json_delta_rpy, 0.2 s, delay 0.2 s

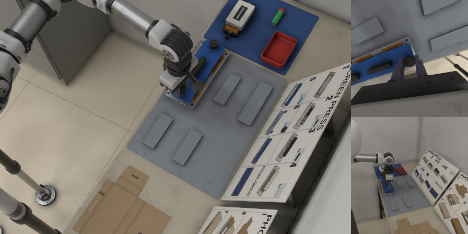R 695 -171 67, 0 0 -100, -97 -24 0, 27. Base. Camera 346 -746 1278, 21 38 -90, 81 -59 -6

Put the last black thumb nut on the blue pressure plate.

{"arm": {"position": {"x": 0.9, "y": -0.3, "z": -4.9}, "grip": 0.15}}
